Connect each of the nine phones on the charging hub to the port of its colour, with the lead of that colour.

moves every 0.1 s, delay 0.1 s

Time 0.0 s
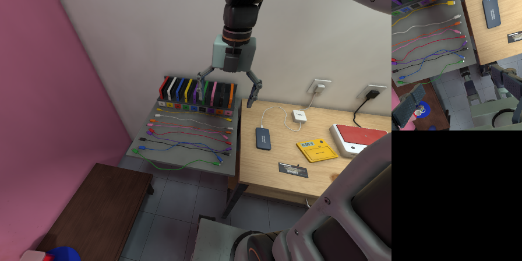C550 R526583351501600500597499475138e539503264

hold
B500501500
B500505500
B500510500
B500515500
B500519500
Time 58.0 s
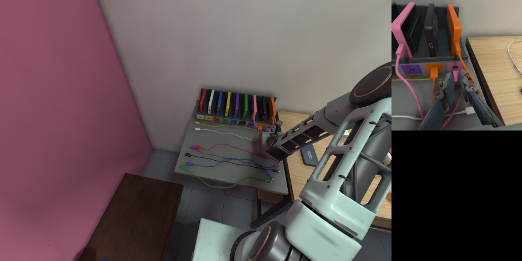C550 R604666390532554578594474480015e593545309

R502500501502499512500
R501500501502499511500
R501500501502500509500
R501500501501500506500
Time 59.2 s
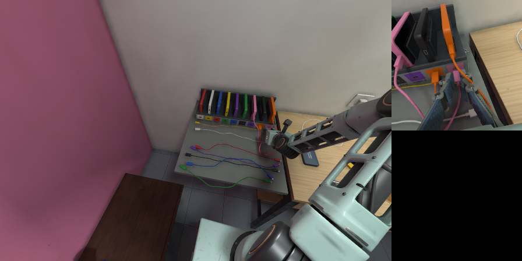C550 R605666392521557579598493479015e600546303

R505496522504499499500
R505494525505499498500
R505494523505500498500
R503495516
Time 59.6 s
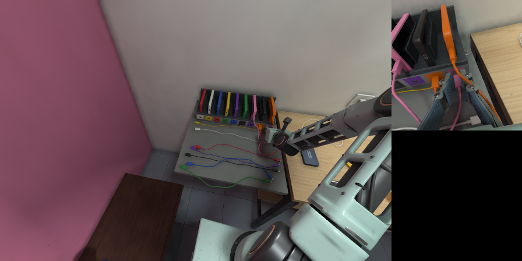C550 R606666395521557580598493480017e600547303

R502497509
R501498505502500499500
R500499501501500500500
R500499498500500500500
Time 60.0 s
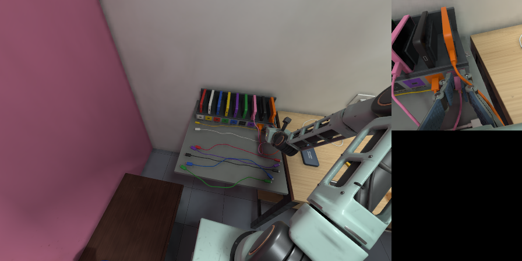C550 R606666395522556580598492479015e599547304

R499500496
hold
hold
hold
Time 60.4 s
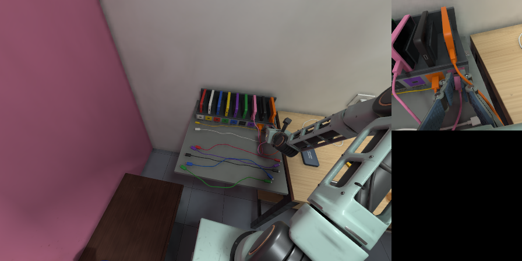C550 R606666394522555580598492479015e600547303

hold
R497498493
R493495485500499500500
R483494480500498500500e500491491
R476494478499495500500
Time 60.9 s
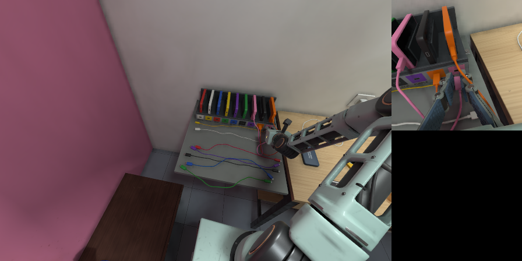C550 R603664390521555581598492480015e599544301

R477490471499490501500
R483484465500485501500
R489475465500482501500
R491468471499481501500
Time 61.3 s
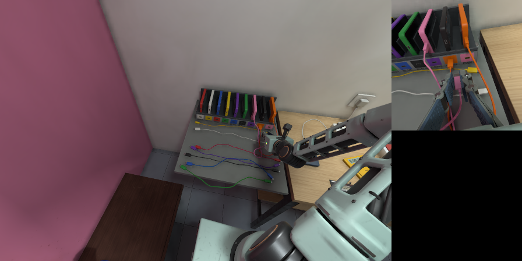C550 R594658377507556582600493497015e602536287

R484468479499481501500
R475474486499482501500
R466487498499482501500
R460497507499482501500
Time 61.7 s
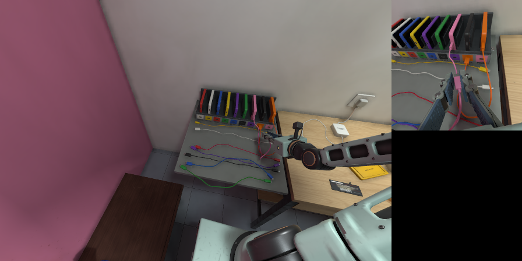C550 R585646369484558580597494524015e603529271

R458502511500482501500
R457504511500482501500e519522505
R457504511499482501500e519525507
R457504512499482501500e513522514
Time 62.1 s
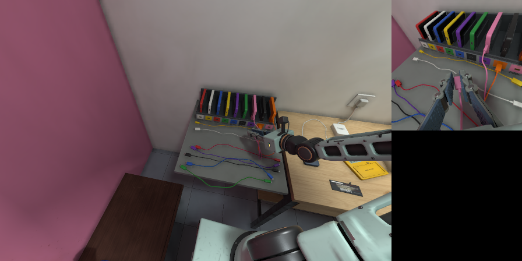C550 R566647373462558572587495549015e610537274

R456504513500482501500e500514527
R456505512500483501500e486503537
R456505511499483501500e477498542
R456504512499482500500e473498542
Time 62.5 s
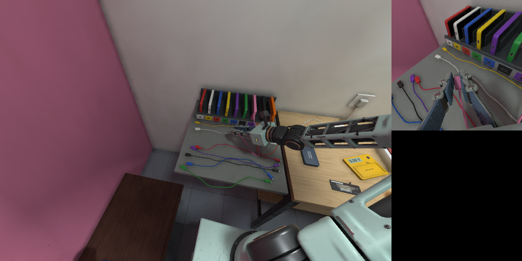C550 R550649378446558561573497568015e608541284

R456505512499482500500
R457508512499483501500
R464518511500483501500
R472529509500483500500
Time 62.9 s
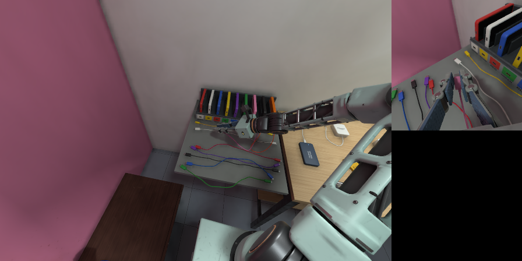C550 R528652384429558540549499587015e594544307

R483534506500486500500
R493534503500489500500e496532524
R499528501500494500500
R501521500500498500500
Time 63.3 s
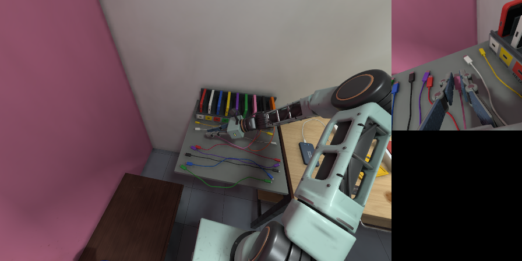C550 R522665386422558526531500595015e591555317

R500511499
hold
R500500500
hold
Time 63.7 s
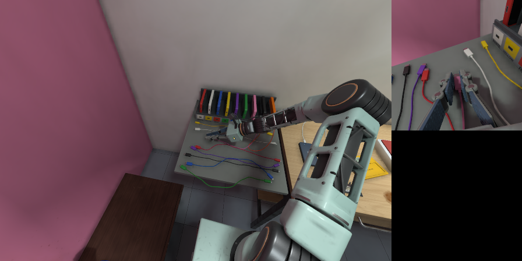C550 R522671386422558524529500596015e591560319

R500500501500500500510
R500500501500500500509
R500500500
hold
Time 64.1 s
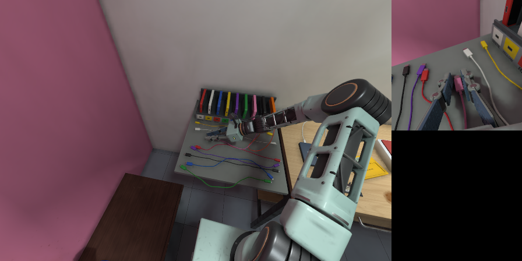C550 R522671386422558524529500596025e591560320

hold
hold
R501500500
R503500499
R506500498
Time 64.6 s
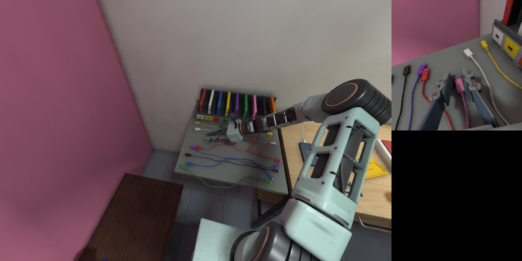C550 R523671386422557524529500596024e591560319

R508500498
R507500498
R504501499
R501502499
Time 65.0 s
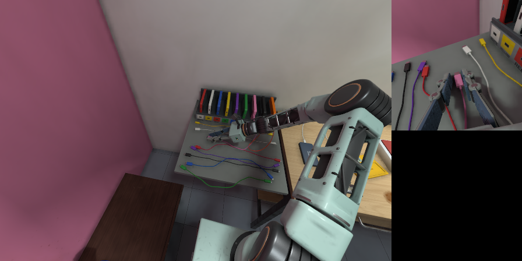C550 R525671385422557524529500596024e592560318

R500502500
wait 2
R503500500
R505499500
R507499500
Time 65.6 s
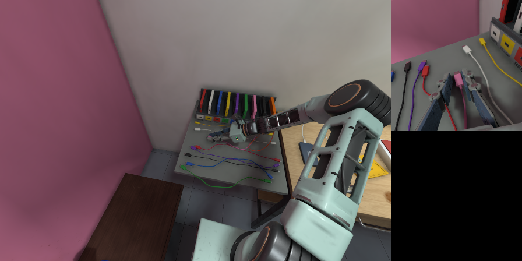C550 R526671385422557524529500596024e592560318

R505499499
R503501499
R501502499
R500502500
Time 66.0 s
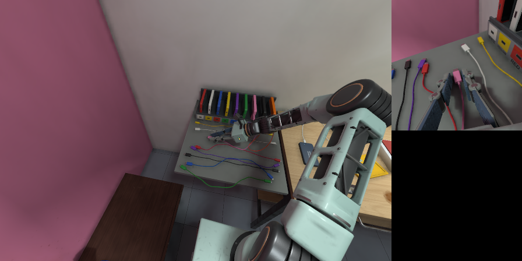C550 R528671385422558524529500596024e593560318

hold
hold
R500501500500500500476
hold
hold
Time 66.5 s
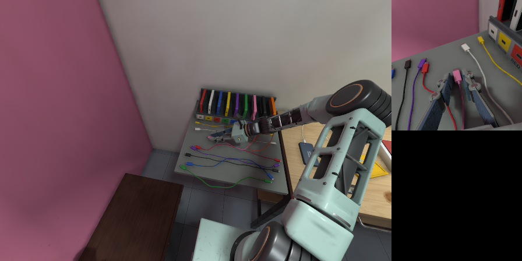C550 R528671385422557524529500596019e593560318

R500501501
hold
hold
hold
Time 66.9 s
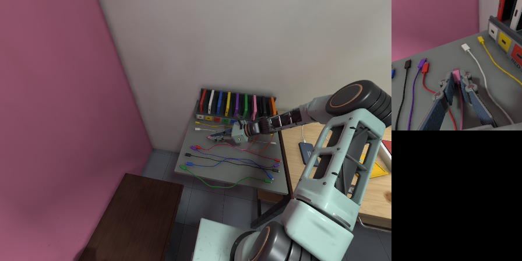C550 R528671385422557524529500596015e593560318

R500500500
R502494500
R506484500500502500500e502486491
R509473498500506500500e505477483
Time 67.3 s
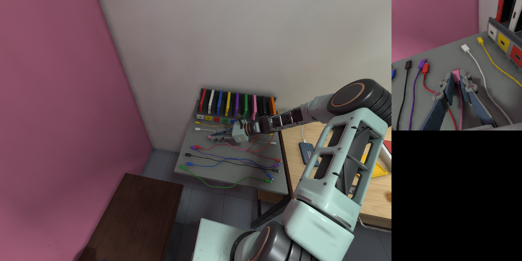C550 R529669385422557525530500595015e593559317

R512465496500510500500e507468474
R515461493500514501500e508464466
R518461489500516501500e508463460
R522467483500517500500e509467456
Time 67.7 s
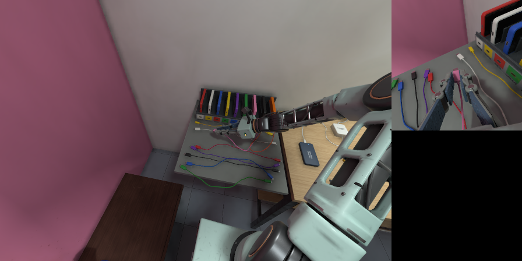C550 R535654383428557538547499588015e595545306

R527474476500517500500e511471453
R529482472500516501500e513479452
R530489469500516501500
R532494469500517501500
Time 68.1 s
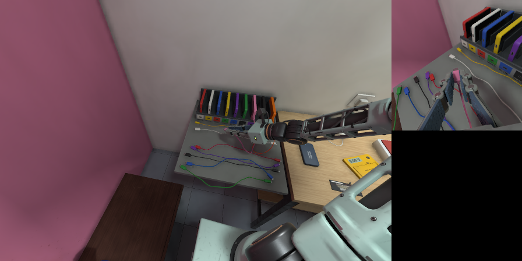C550 R546643372441558556568499573015e600533286

R533496472500517501500
R535498479500517500500
R538499488500517500500
R540500498500517500500
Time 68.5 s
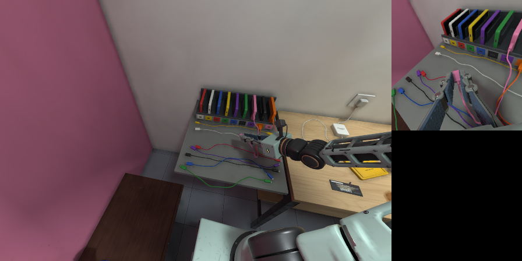C550 R562641361457557570585499552015e603528267

R539501508500517500500
R538502515500518500500
R536502519500517500500
R535503520500517499500
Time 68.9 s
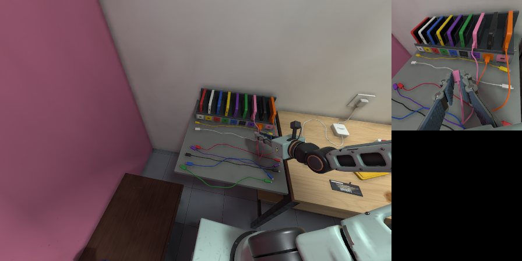C550 R581642366479557580597500526015e602526267

R534505520500518499500
R531511521500519500500
R526521522500518500500
R519530521500518499500
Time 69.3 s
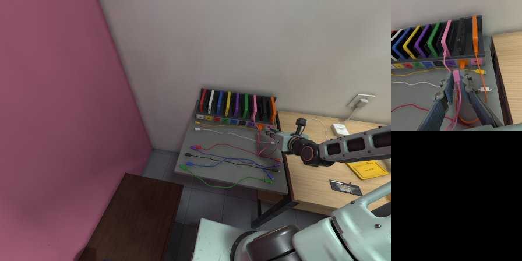C550 R593646374498557582600500503015e599527275

R510538519500518500500
R508538518499514499500
R513530520499508499500
R517518520
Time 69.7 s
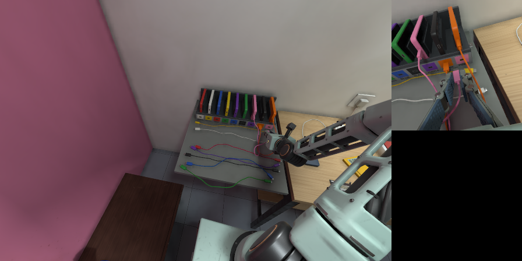C550 R600662383517557580598499480015e599541298

R516508515
R511503510
hold
hold
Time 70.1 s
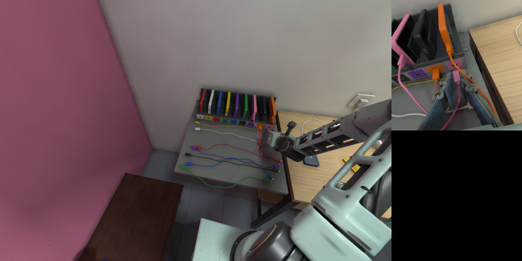C550 R605665388517557580598499479015e601544299

hold
hold
R500500503501500500500
R501500506
R501500506501500500500
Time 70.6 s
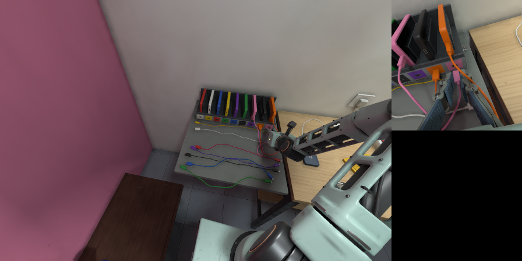C550 R605665389518557580598499479015e601544299

R500500504
R500499503
R501499504
R502499507501500500500e503504501
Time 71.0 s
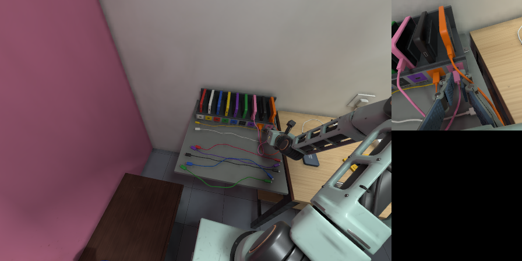C550 R605665391517556581598499479015e601545300

R502499509502500499500e503505501
R502498512
R503497516503500499500
R504496518504500499500
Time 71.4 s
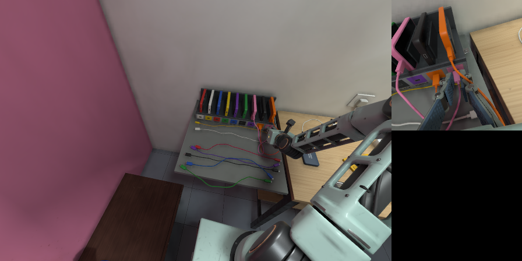C550 R606665393518556581598499479015e601546301

R504496518
R503496516
R502496511503500499500
R501497505502500499500
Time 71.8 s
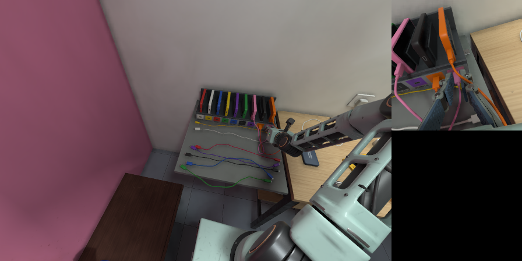C550 R606665394518556581598500479015e601546302

R500498501501500499500
R500499499
R499499497500500500500
hold
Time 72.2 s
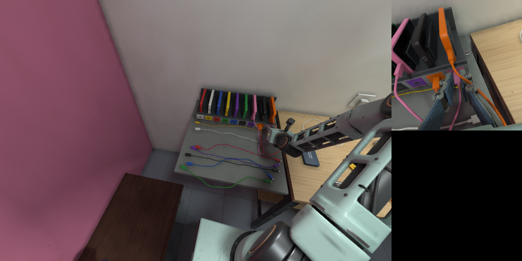C550 R606665394518556581598499479015e601546301

hold
R500499499500500500510
R500499499500500500506
R497497493
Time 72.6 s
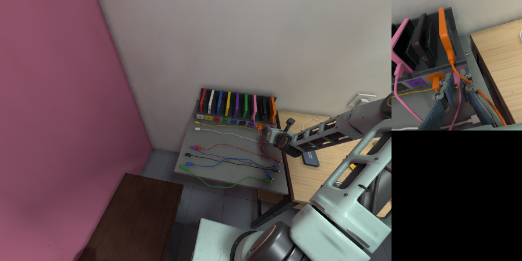C550 R606665394518556581598499479016e601546301

R492495485
R482494479500498500500
R474493475499495499500
R476487468498490499500
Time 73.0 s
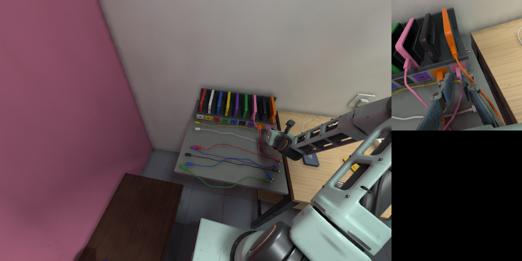C550 R602663388517556581598499480021e600543299

R483479462498486499500
R488468464498485500500
R486462474498484500500
R474470491498484499500e493477466
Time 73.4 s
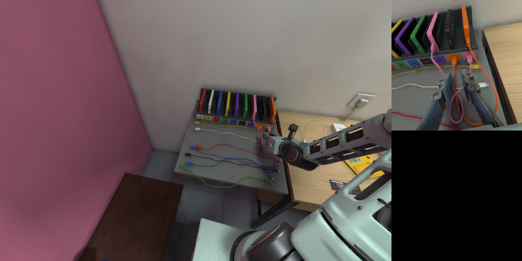C550 R593653373503558582600498497021e598531285

R461482507497484499500e494489488
R455492519497483499500e496499505
R454499524498484499500
R453503526498484500500
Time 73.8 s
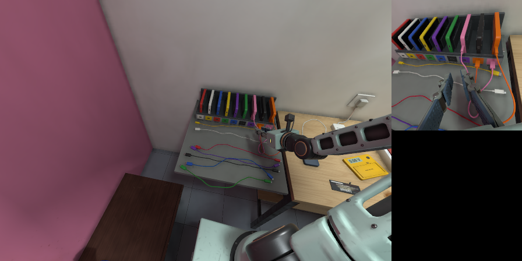C550 R576644376483561577597496525021e595525280

R453502526498484500500
R454501526498484499500
R454502526498484499500
R454503525498485499500
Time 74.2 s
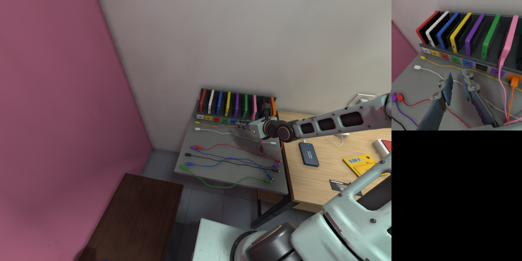C550 R557645386468564570589496545021e597530287

R455502525498485500500
R453501525498484500500
R456501526498485499500
R455502525498485499500
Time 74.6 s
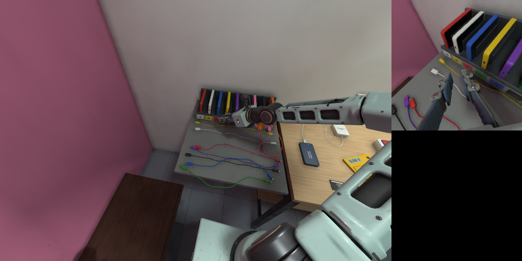C550 R537646398453567558576497565021e608551296

R453503525498485500500
R456509524499485500500
R460516522499485499500
R472527516499486499500
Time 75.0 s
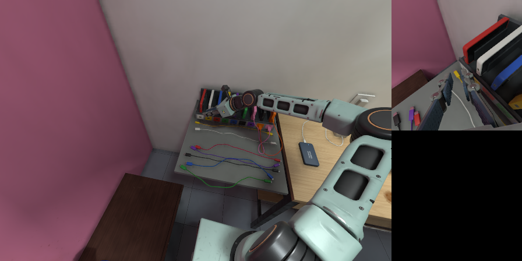C550 R517648409442569543559498581021e606574311

R484534509499488500500
R495531503499493500500
R499522501500496500500
R500512500
